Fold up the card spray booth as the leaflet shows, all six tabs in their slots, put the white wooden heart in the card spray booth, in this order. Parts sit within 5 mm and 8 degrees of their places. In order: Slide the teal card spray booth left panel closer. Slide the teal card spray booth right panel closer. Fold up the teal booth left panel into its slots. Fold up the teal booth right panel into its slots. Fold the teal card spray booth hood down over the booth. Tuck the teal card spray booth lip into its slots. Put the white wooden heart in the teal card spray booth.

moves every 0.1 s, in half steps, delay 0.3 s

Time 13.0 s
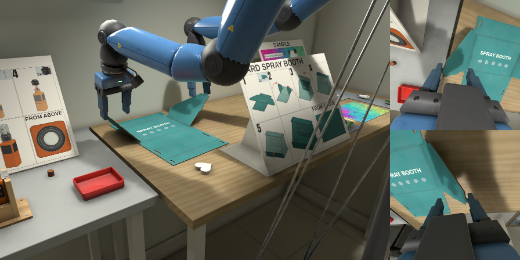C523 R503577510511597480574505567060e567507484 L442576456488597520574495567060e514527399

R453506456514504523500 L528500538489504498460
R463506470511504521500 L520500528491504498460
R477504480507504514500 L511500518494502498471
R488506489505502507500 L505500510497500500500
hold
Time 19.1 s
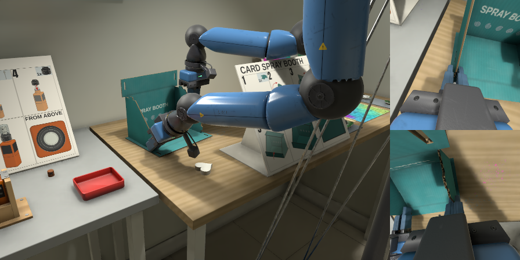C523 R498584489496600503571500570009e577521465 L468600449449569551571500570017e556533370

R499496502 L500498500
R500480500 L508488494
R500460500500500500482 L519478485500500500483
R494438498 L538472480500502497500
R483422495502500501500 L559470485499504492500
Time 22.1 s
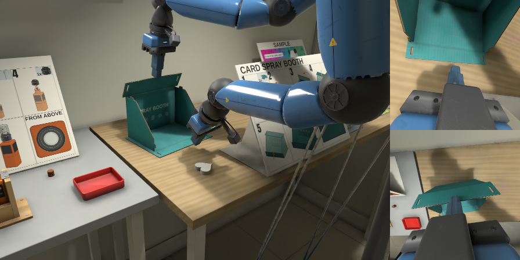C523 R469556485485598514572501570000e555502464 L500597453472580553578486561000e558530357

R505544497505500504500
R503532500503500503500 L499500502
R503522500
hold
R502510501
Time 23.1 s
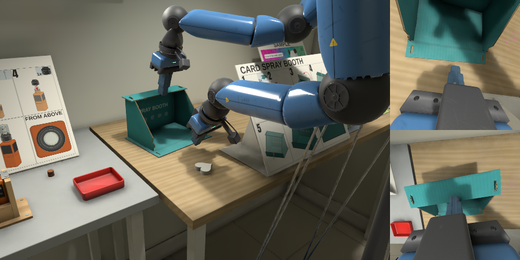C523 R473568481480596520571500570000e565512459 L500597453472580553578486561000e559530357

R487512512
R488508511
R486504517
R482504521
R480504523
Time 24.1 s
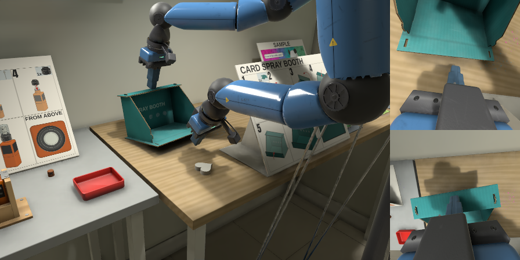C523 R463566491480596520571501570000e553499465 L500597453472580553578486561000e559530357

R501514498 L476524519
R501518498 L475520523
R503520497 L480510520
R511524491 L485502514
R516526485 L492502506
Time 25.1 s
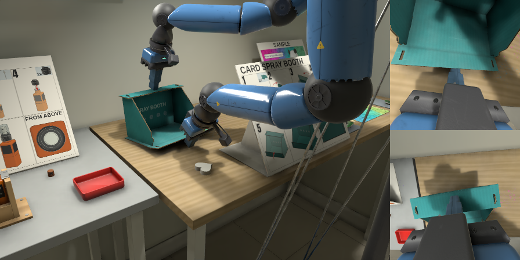C523 R465566489479596521572501570000e555502464 L496601458473580553578486561000e555532364

R507528495 L481480518
L479480521
L475482526
L472482529
L475486526
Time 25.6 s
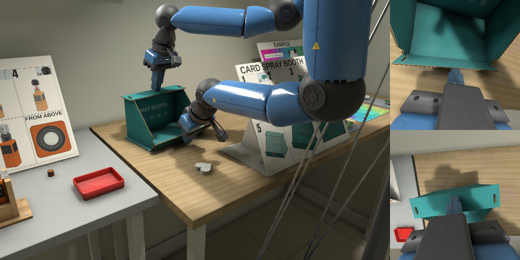C523 R467567487479596520571501570000e558505463 L493599460473581553578486561000e554533366

L479492521
L484498515
L485498514
hold
hold
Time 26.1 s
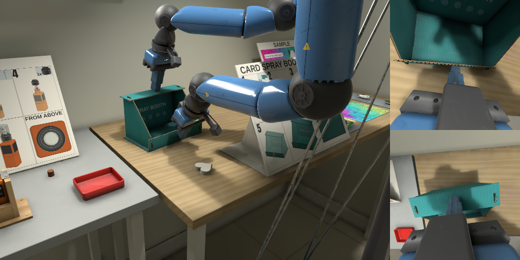C523 R467567487478595521571501570000e557505463 L489597464473581553578486561000e551534370

R508522497 L500490500503504503500
R507516495 L513484488502510504540
R505502497 L526490470495520503540
R508486499498500496540 L528490458493530505540
R516464512500500497540 L523492459495534503540
R529452525500500500540 L516496463493534505540
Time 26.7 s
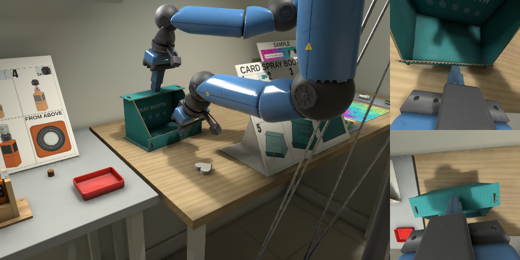C523 R467567487479596520571501570000e558505463 L490595463474580554580487558000e552533368

R549464541500502500540 L513498467492536503540
R563482552500502500540 L513500467492536503540
R566488558500500500540 L512500468490536505500
R568488556500500500540 L512502465490536505500
R567488554500500500540 L510502464492536503500
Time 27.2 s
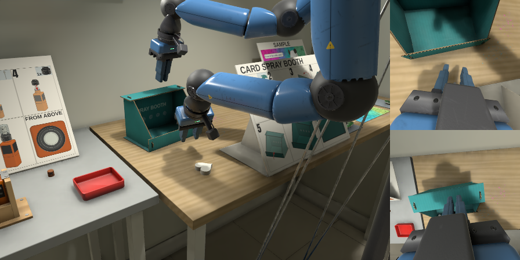C523 R473559492481596520572500570016e563510465 L496594452488583554595493531038e559532365

R566488552500500500534 L512500462492534503500
R564488551 L512498462490534505500
R560490550 L510500464490536505500
R545494540 L510502464492536503500
R529496525 L510502464492536503500
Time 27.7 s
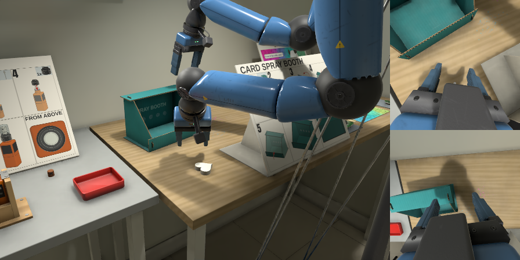C523 R492555507480596520572501570088e576519469 L499594443502587549600498498063e561532367

R515498510 L509500463492536503500
R503498503501500498500 L509500463492534503500
L510500461490534505500
L509500463490536505500
L509500465492534503500
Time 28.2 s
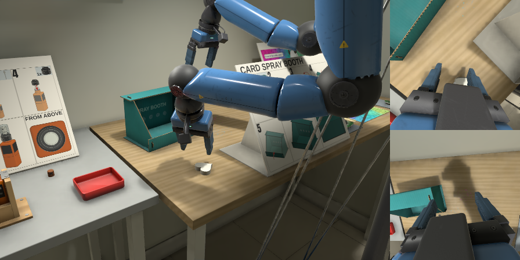C523 R502554516480596519572501570093e583522472 L502594433514591540593501464063e562532369

L508500467495530503500
L507500474495522503500
L505500483496516502500
hold
hold
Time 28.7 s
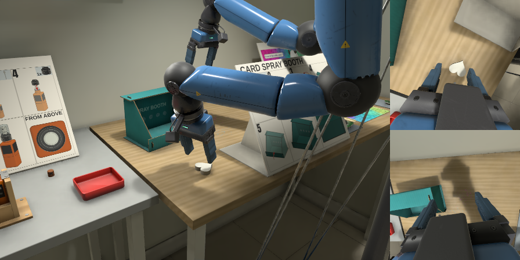C523 R502554516480596520572500570093e582522472 L504594423521594527577501437063e563532370

hold
L503508503
L506520505
L509528508
L508530509499500502470
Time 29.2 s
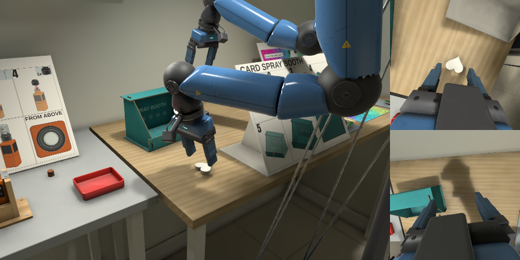C523 R502554516480596520572500570093e582522472 L505594420523594524573500431063e563532370

L506526508
L506520505
L503510503
hold
hold
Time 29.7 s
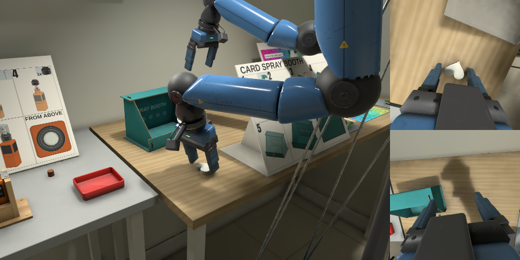C523 R502554516480596520572500570093e582522472 L507601422522595523573500431063e562532369

hold
hold
hold
L499490502501494498500
L495476506501486498500
L492464509500476500500
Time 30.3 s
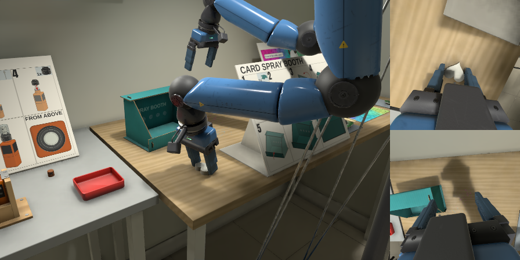C523 R502554516480596520572500570093e582522472 L507602423522595523573500431049e562532369

L489456512500470500500
L486458519500466500500
L485468527500464500500
L483480535500464500500
L480488541500462500500
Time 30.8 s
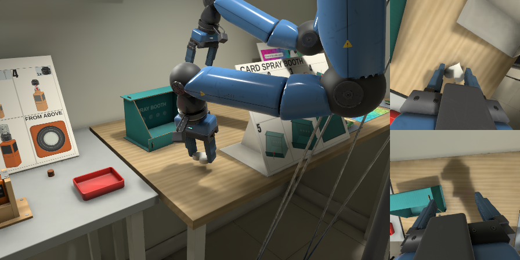C523 R502554516480596520572500570093e582522472 L505594425517595528585500447049e563531368

L480492541500462500500
L481492540500462500500
L482492542502462501500
L483492541502462501500
L481492540500462500500
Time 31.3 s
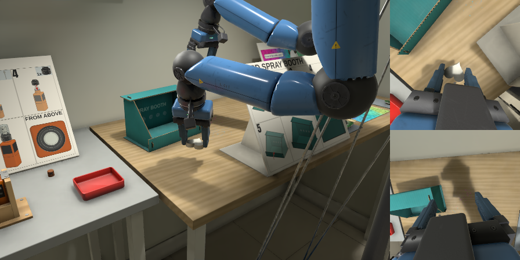C523 R502554516480596520572500570093e582522472 L500589435506595531598500480049e560532368

L480492541500462500500
L483492541500462500500
L481492540503462500500
L481492540501464498500
L481492540500464500500
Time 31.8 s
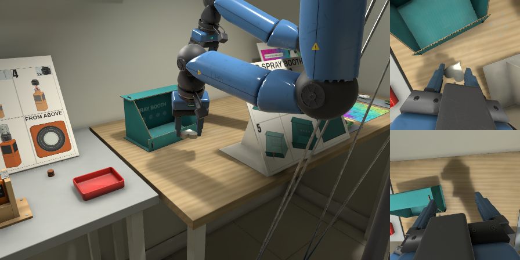C523 R502554516480596520572500570093e582522472 L495587447494595531599500517049e554533370

L483492538500462500500
L483492538500462500500
L483492538500464500500
L484494534502466501500
L489496525502474501500
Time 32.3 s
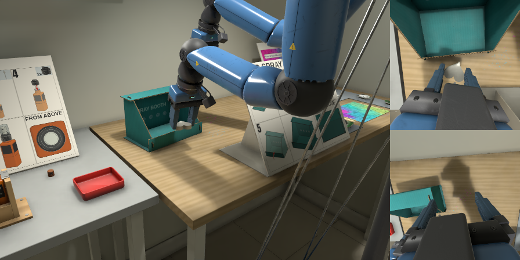C523 R502554516480596520572500570093e582522472 L490585456485595528588500548049e547534376

L492496515500484500500
L496496507
L499498502500498500500
L500500500
hold
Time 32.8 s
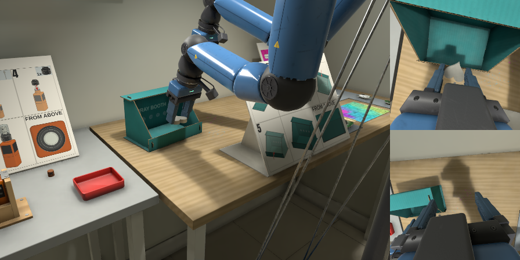C523 R502554516480596520572500570093e582522472 L486584465477594523572500570049e542534383

L499500502
L492504509
L481508518
L468514533
L460524540
L463534537
L471542530500500500500
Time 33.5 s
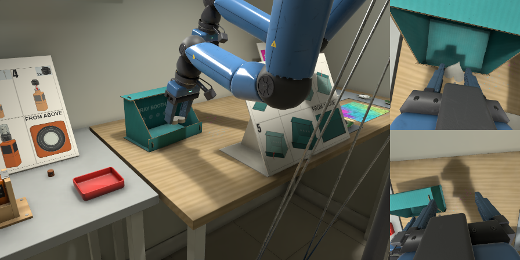C523 R502554516480596520572500570093e582522472 L484585467477594523571500570049e540534386

L480544520
L488540511
L495534506
L497528503500500500517
L499516502
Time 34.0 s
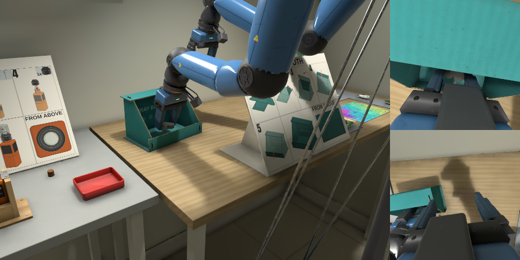C523 R502554517480596520572500570093e582522472 L475595476477595523571500570049e533532396

hold
hold
hold
hold
hold
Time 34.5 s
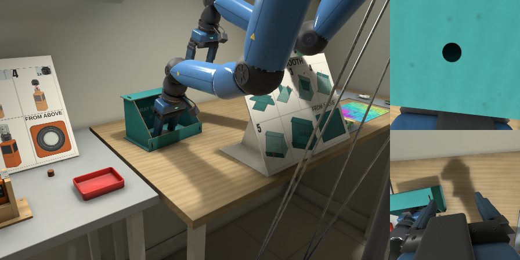C523 R502554516480596520572500570093e582522472 L474601477477595523571500570049e531532398

hold
L507484495
L513466488
L521444479
L528426471500500500514
L534418464
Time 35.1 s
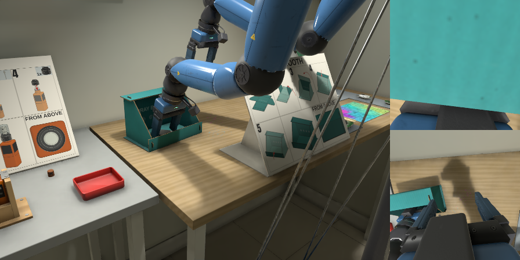C523 R502554516480596520572500570093e582522472 L475600476477595523571500570066e532532397

L540418460
L541426459
L538436459
L530450468
L521468479
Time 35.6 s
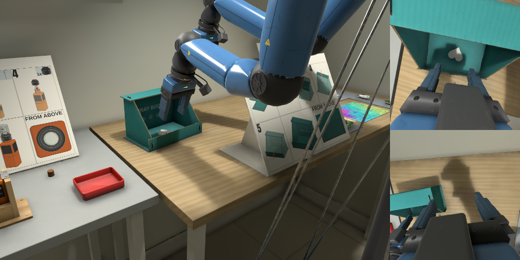C523 R502554516480596520572500570093e582522472 L482583469477595523571500570066e539534387

L511484488
hold
hold
hold
hold
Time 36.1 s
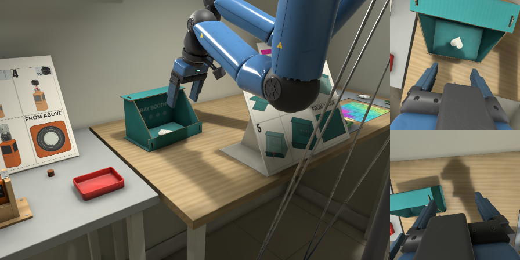C523 R502554516480596520572500570093e582522472 L490569461477595523571500570080e543534381

hold
hold
hold
hold
hold
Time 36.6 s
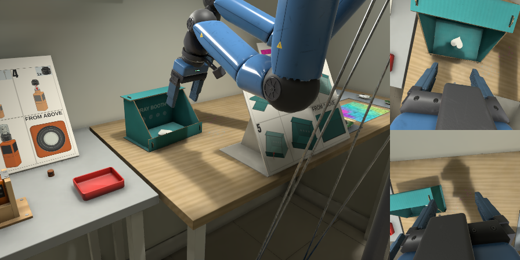C523 R502554516480596520572500570093e582522472 L490569461477595523571500570080e543534381

hold
hold
hold
hold
hold
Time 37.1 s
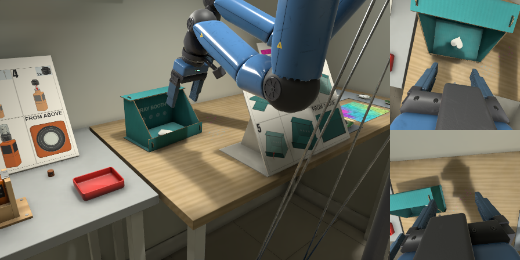C523 R502554516480596520572500570093e582522472 L490569461477595523571500570080e543534381

done
